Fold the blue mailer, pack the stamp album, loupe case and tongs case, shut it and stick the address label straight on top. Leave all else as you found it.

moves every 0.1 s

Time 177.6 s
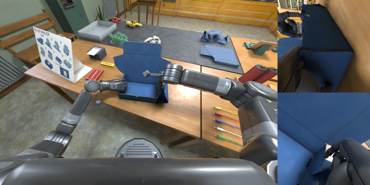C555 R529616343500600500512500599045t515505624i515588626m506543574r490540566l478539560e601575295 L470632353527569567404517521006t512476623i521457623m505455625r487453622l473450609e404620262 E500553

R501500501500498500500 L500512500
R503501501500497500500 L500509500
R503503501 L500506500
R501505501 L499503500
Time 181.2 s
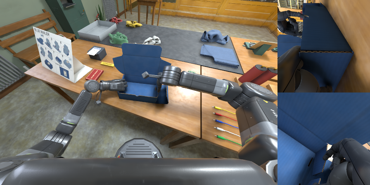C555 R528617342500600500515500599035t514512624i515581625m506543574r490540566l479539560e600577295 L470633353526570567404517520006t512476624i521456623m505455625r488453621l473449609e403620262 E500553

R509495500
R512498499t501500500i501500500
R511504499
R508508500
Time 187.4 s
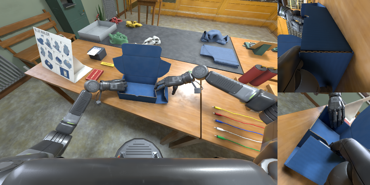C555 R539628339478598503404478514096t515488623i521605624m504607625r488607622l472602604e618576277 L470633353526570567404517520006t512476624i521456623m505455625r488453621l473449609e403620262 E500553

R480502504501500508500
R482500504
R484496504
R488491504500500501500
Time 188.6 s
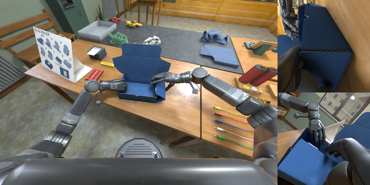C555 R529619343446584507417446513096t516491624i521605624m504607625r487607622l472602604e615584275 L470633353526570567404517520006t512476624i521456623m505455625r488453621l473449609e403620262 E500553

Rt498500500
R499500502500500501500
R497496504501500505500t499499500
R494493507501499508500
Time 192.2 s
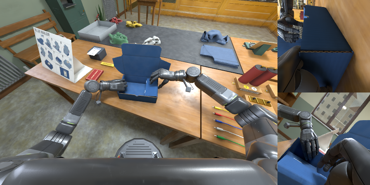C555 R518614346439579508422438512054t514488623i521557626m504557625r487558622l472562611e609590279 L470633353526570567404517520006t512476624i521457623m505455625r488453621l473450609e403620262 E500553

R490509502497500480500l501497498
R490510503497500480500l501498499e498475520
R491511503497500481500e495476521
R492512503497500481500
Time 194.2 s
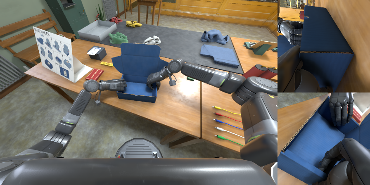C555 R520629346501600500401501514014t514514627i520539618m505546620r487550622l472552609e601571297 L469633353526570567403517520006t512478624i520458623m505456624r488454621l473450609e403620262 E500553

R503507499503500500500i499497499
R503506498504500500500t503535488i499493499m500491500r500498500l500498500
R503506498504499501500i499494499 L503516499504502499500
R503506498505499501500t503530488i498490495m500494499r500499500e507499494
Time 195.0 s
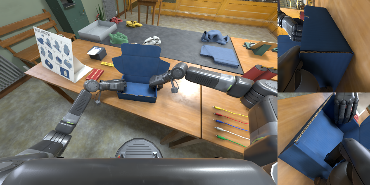C555 R523631345502599515401500514003t515524623i520542623m505543623r487547622l472549609e607570293 L470633353526570566404517521006t512478624i520458623m505456624r488454621l473450609e403620262 E500553

R503507500
R503506500501500500500
hold
Rm501492495
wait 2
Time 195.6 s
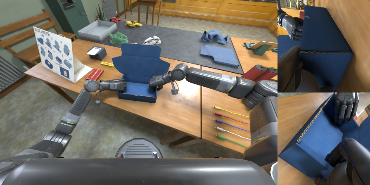C555 R523631345502598517401500514003t515525623i521543623m504543623r487547622l472549609e608570292 L470633353526570566404517521006t512478624i520458623m505456624r488454621l473450609e403620262 E500553

R502506500503499500500t502523493i499496498m501493496
R502505500509498500500t501518495i500498499m501494496
R502504499517498501500t501515496m501495497
R502503499524498502500t501512497i499492496m501495497
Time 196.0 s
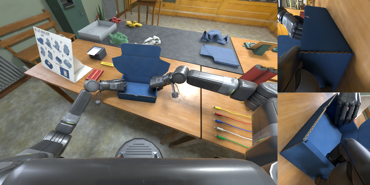C555 R523631345502596529401498512004t515525623i521545624m504544624r487547622l472549609e610571289 L470633353526570566404517521006t512478624i520458623m505456624r488454621l473450609e403620262 E500553

R501502498529497503500t500510498i499492497m501495498
R500501499529496503500t500508498i500493497m500495497
R500502499523497502500t500508499
R500505501516498501500t500508499i498495498
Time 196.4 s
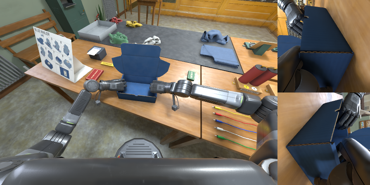C555 R523631345497578562401491506005t515524623i522543623m504544624r487547622l472549609e615578280 L469633353526570566404517520006t512478624i520458623m505456624r488454621l473450609e403620262 E500553

R500509502509499501500i498496498
R501513502t500508498
R501516502501500500500
R500518502
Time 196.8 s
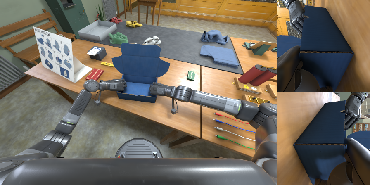C555 R522633345495572569401489504005t513522623i520543623m504543623r487547622l472549609e615583277 L469633354526570566404517520006t512478624i520458623m505456624r488454621l473450609e403620262 E500553

R501521502t503509499m500500501
R502523502
R502525502
R503524503
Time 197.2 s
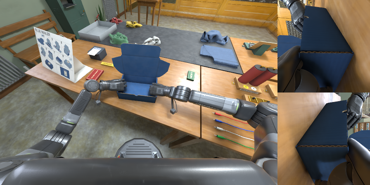C555 R522634346495575567401489505007t512520623i520541622m504543624r487547622l472549609e615583279 L469633354526570566404517520006t512478624i520458623m505456624r488454621l473450609e404620263 E500553

R503524503
hold
R500501503500500500500 L500501503500500500500
R500501503500500500500
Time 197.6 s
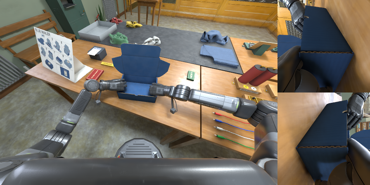C555 R522635345496578563401491506006t512521623i520542623m504543624r487547622l472549609e615581280 L469633354525572565403516520006t512477624i521457623m505456624r488454621l473450609e403620264 E500553

Lm500502499
Rm500499499 Lt503491498
Rt501509498 L501502498
hold
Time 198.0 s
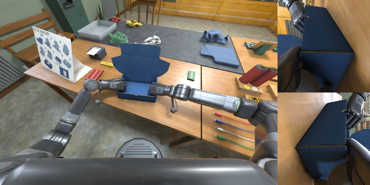C555 R522634345496577564401490506006t514521624i520542623m504543624r487547622l472549609e615581278 L469632353525571566403516520006t513478624i521457623m504456624r488454621l473450609e403619262 E500553

R500505499
R500511499
R500513499
Rt503510499 Lt502490498
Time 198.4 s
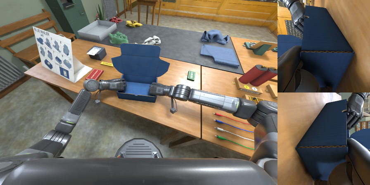C555 R522635345495577564401489506006t513521623i520542622m504543623r487547622l472549609e614582278 L469633354526571566403516520006t513478624i521457623m505456624r488454621l473450609e403620262 E500553

hold
hold
Rt503509499 Lt501491499
R501510500t501505500i500499500 L501500500t501495499i500502499m500501499
R501508500t500500499i500501500 L501497500t501500500i500499500m500499500
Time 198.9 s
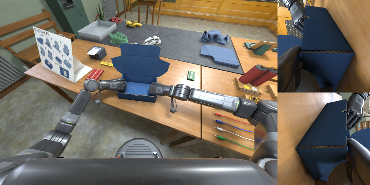C555 R522635345495578563401490506007t512520624i520542622m504543623r487547622l472549609e614581279 L469633353526571566403516520006t513478624i521458623m504456624r488454621l473450609e403620262 E500553

R501506500t500499500m500501500r500501500l500501500 L501495500t500501500r500499500l500499500
R501504500t500499500i500505502m500502500r500502500l500502500 L501493500t500501500i500498501m500498500r500497500l500498500
R502502500t500498500i501507502m500503500r500503500l500503500 L500492500t500501499i500496501m500497500r500496500l500497500
R502501500t500497500i501506501m499504501r500504500l500504500 L500492500t500502499i500495501m500496500r500496500l500496500
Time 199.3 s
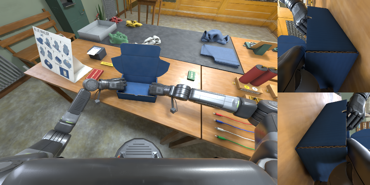C555 R522634344495577563401489505011t512518624i520544623m504544623r487549622l472551609e615581278 L469630353526570566404517520011t513481624i520457623m504454624r488451620l473448609e403619262 E500553

R501499500t502495500i501515501m499512501r500510500l500512500 L500493500t501506500i501484502m500485501r500486501l500488500
R501498499t502497501i500521503m499523503r500522501l500518500 L500494500t501506501i501472501m500480502r500482501l499486500
R501498499t502501501i500520501m500519502r500517500l500515500 L500496500t501502501i501477501m500485501
Rt501504500i500513500m501512500r500509500l501508500 L500498499t501498500m500490500r500491500l500491500
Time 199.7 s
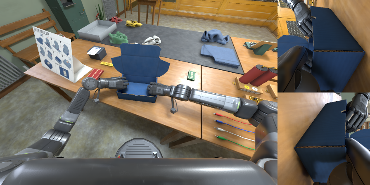C555 R522634344495576564401490505034t514514624i521563626m503565626r487568622l472568610e615582277 L469628353526570566404517520037t514487624i521434625m504435625r488434621l472434609e402619263 E500553

Rt501506500r500502499l500504500 L500499499t501495501i500497501
Rt501505500i500503500m501502500r500501500 Lt501495500
Rt500505500 Lt500495500
Rt500505500 Lt500495500
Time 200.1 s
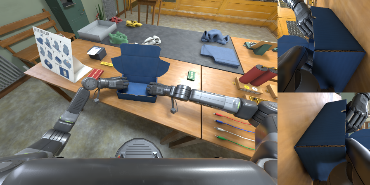C555 R522634344496576565401490505034t515520624i521569625m504569625r487570622l472572610e615582277 L469628353526570566404517520035t515480624i521431626m504431625r488430621l473429609e402619263 E500553

Rt500505500 Lt500495500
R501499498 L500500498t500495500
Rt500505500 L501500498t500495500
R500500498t501506499 Lt500495500
L501499499
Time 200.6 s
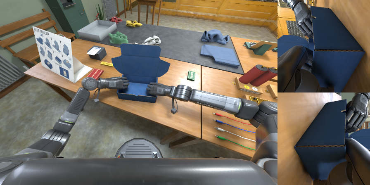C555 R522634344496576565401490505033t515521625i521569625m504569625r487570622l472572610e615582277 L469628353526570567404517520033t515479625i521431626m504431625r488430621l473429609e402619262 E500553

hold
Rt501506499 Lt500495499
R499497499t501502499i500505500m500505500r500505500l500505500 L500497499t500499499i500496500m500495500r500495500l500495500
R499490497t501495499i500511500m500510500r500510500l500510500 L500490497t500506499i500490499m500490500r500490500l500491500
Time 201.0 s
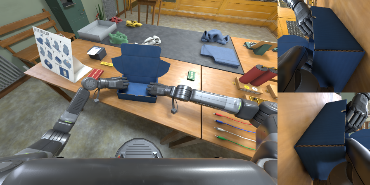C555 R522633344496576565401490505036t516521624i521572625m504572626r487573622l472575610e615582277 L469627352526570566404517520036t515479624i521428626m504428625r488427621l472426609e402619262 E500553

R499480494t500491500i500512500m500511500r500511500l500511500 L499479494t501514499i500485499m500485500r500487500l500486500
R499467491t499490500 L497466490499499500500t501521499i500483500m500484500r500485500l500484499
R503458487498500500500t499495500i500503500 L494459489498497499500t500520500i500483500m500483500r500483500l500484497
R510453483495501501500 L489461491495492496500t500516500i500484500m500483500r500483500l500486495
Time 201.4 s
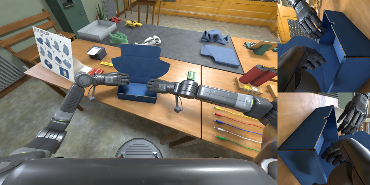C555 R523620339495577564401489505055t515512624i521582625m504581626r487582622l472584610e618576276 L468614349525571566403518517080t515501624i521407625m504407625r488407622l472405607e399616264 E500553

R520455481490503501500 L483470496492487494500t500514499i500485499m500484500r500486500l500488494
R531461479484504502500 L477481501489482492500l500492496e496499495
R540468477479505502500 L473490505487478491500t500504499r500494500e498502492
R547472476475506503500 L471495507485476490500e499503491
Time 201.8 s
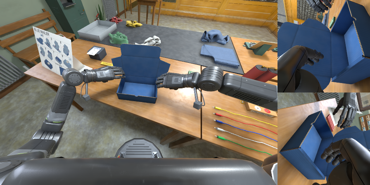C555 R536605330496589545402489514054t515512624i521582625m504581626r487582622l472584610e626562267 L458608350517579559405530487096t515512623i521394624m504394625r488394622l472396602e397615263 E500553

R548474477475506504500 L470497507485475489500e499503493
R544476479477505504500 L469497508485475489500e500503495
R537481482480504503500 L469498508485475489500
R526486488485503502500 L470497508485475490500
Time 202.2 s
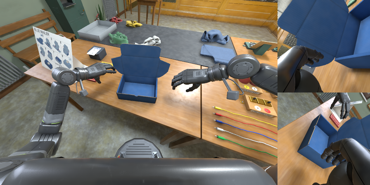C555 R553597321494598517403490524054t515512624i521582625m504581626r487582622l472584610e631555254 L445607352512588546422537450096t515512623i521394624m504394625r488393622l472395602e396616261 E500553

R517492493490502501500 L470499508485474490500
L472499509486474490500
R502499499 L476500509488473491500
L481501508491472493500e513506506
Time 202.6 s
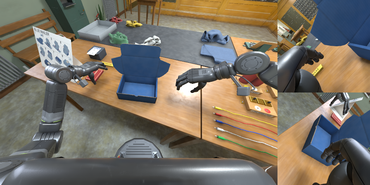C555 R556596319493599511404491525054t515512624i521582625m504581626r487582622l472584610e632554252 L435607355509594533452533419096t515512623i521394624m504394625r488393622l472395602e398616262 E500553

L485502507493471495500e518508507
L489503507494471496500
L491503508495470496500
L491504508495470496500
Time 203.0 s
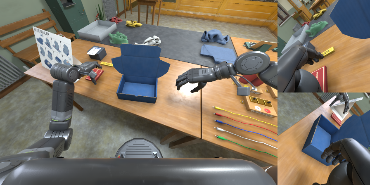C555 R556596319493599511404491525054t515512624i521582625m504581626r487582622l472584610e632554252 L430609358503596527492527404096t515512623i521394624m504394625r488393622l472395602e405619265 E500553

L490504508494469497500
L489504509494469497500
L490504509495470497500
L490505508495470497500
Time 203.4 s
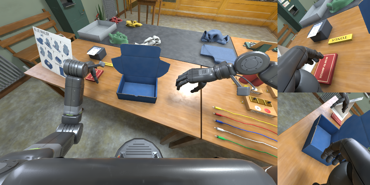C555 R556596319493599511404491525054t515512624i521582625m504581626r487582622l472584610e632554252 L425611361498598520534519408096t515512623i521394624m504394625r488393622l472395602e415620272 E500553

L490504508494470497500
L489504508494470496500
L489504508494470496500
L489505508495470497500
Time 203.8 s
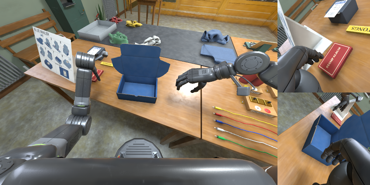C555 R556596319493599511404491525054t515512624i521582625m504581626r487582622l472584610e632554252 L421613364497599510571509430096t515512623i521394624m504394625r488393622l472395602e424617281 E500553

L489505509495470497500
L488506509495471497500
L487508511495475497500
L485512514496480498500
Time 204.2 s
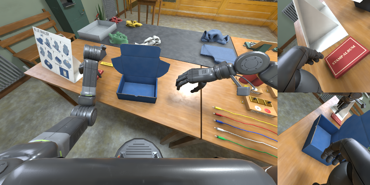C555 R556596319493599511404491525054t515512624i521582625m504581626r487582622l472584610e632554252 L416616369499600502592502461096t515512623i521394624m504394625r488393622l472395602e431611290 E500553

L485515515497486498500
L487514513499493499500
L491510509500497500500
L495505504
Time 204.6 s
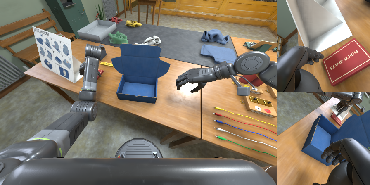C555 R556596319493599511404491525054t515512624i521582625m504581626r487582622l472584610e632554251 L412621373500600500596500471096t515512623i521394624m504394625r488393622l472395602e432606294 E500553

hold
L499499499
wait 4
R498498499 L498498499
hold
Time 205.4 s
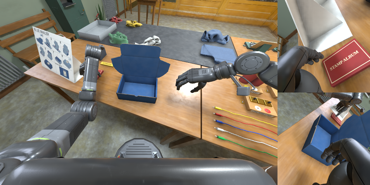C555 R556596319493599511404491525054t515512624i521582625m504581626r487582622l472584610e632554252 L412621374500600500596500471096t515512623i521394624m504394625r488393622l472395602e432606294 E500553

hold
R499499499
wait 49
B506502500
B518506500
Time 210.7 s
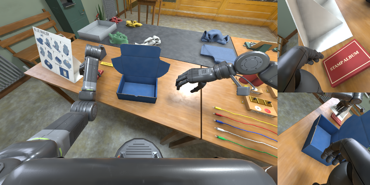C555 R556596320493599511404491525054t515512624i521582625m504581626r487582622l472584610e632554253 L412621374500600501596500471096t515512623i521394624m504394625r488393622l472395602e431606295 E500553

B531510500
B535512500
B530510500
B516505500
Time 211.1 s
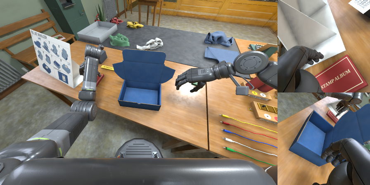C556 R555596319493599510404491525054t515512624i521582625m504581626r487582622l472584610e632554250 L412622373500600500596500471096t515512623i521394624m504394625r488393622l472395602e432606293 E500553

hold
hold
hold
hold
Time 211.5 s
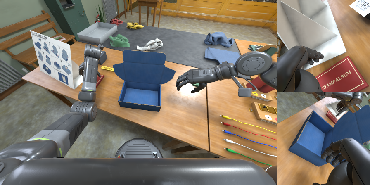C555 R556595319493599512404490525054t515512624i521582625m504581626r487582622l472584610e632554252 L412620374500600501596501471096t515512623i521394624m504394625r488393622l472395602e431607295 E500553

hold
hold
hold
hold
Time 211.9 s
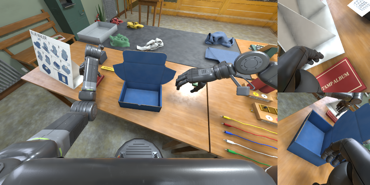C555 R556596319493599511404491525054t515512624i521582625m504581626r487582622l472584610e632554251 L412621373500600500596500471096t515512623i521394624m504394625r488393622l472395602e432606294 E500553

hold
hold
hold
hold
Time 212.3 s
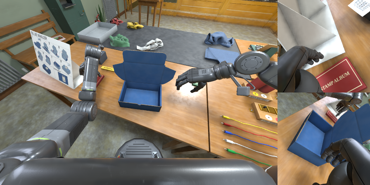C555 R556596319493599511404491525054t515512624i521582625m504581626r487582622l472584610e632554252 L412621374500600500596500471096t515512623i521394624m504394625r488393622l472395602e431606294 E500553

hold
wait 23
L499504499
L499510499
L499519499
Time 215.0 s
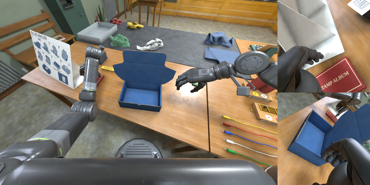C555 R556596319493599511404491525054t515512624i521582625m504581626r487582622l472584610e632554252 L412623374500600500596500471096t515512623i521394624m504394625r488393622l472395602e432607294 E500553

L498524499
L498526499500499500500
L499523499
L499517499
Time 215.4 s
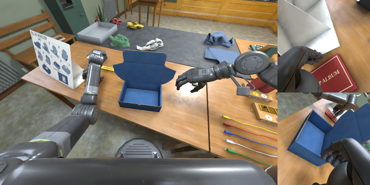C555 R556596319493599511404491525054t515512624i521582625m504581626r487582622l472584610e632554252 L412633374500600500596500471096t515512623i521394624m504394625r488393622l472395602e432610291 E500553

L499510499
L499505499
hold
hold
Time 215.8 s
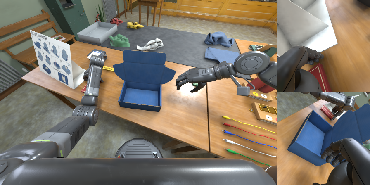C555 R556596319493599511404491525054t515512624i521582625m504581626r487582622l472584610e632554252 L412636374500600500596501471096t515512623i521394624m504394625r488393622l472395602e432611290 E500553

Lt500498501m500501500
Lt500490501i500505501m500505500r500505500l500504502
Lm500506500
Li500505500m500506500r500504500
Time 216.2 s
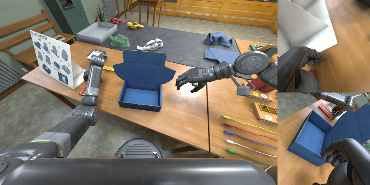C555 R556596319493599511404491525054t515512624i521582625m504581626r487582622l472584610e632554252 L412636374499600500596501471091t515504624i521399625m504396625r488398622l472399604e432611290 E500553

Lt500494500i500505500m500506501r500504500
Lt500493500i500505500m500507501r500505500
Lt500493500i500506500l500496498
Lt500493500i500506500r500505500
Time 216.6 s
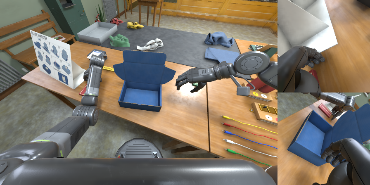C555 R556596319493599511404491525054t515512624i521582625m504581626r487582622l472584610e632554252 L412636374499600500596501471078t515496624i521406625m504401625r488403622l472398604e432611290 E500553

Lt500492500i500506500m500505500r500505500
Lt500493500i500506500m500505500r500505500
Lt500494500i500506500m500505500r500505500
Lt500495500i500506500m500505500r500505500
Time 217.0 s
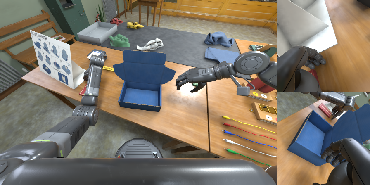C555 R556596319493599511404491525054t515512624i521582625m504581626r487582622l472584610e632554252 L412636374500600500596500471065t515490624i521414625m504405625r488409622l472395602e432611290 E500553

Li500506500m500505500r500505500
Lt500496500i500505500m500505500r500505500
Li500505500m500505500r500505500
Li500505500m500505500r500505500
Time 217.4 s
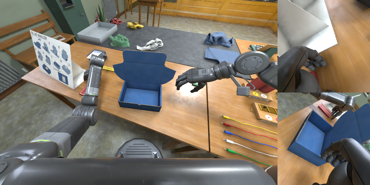C555 R556596319493599511404491525054t515512624i521582625m504581626r487582622l472584610e632554252 L412636374500600500596500471056t515487624i521420625m504411625r488415622l472395602e432611290 E500553

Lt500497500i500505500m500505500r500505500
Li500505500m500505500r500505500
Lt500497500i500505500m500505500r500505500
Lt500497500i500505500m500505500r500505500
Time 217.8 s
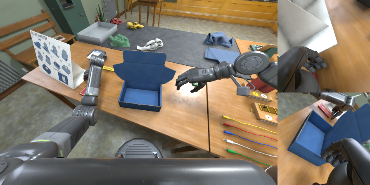C555 R556596319493599511404491525054t515512624i521582625m504581626r487582622l472584610e632554252 L412636374500600500596500471049t515485624i521425625m504417625r488420622l472395602e432611290 E500553

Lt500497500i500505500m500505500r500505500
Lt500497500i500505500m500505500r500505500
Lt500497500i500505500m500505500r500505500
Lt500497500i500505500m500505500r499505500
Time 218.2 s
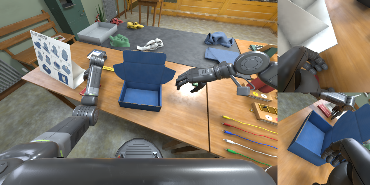C555 R556596319493599511404491525054t515512624i521582625m504581626r487582622l472584610e632554252 L412636374500600501596500471041t515482624i521429626m504424625r488426622l472395602e432611290 E500553

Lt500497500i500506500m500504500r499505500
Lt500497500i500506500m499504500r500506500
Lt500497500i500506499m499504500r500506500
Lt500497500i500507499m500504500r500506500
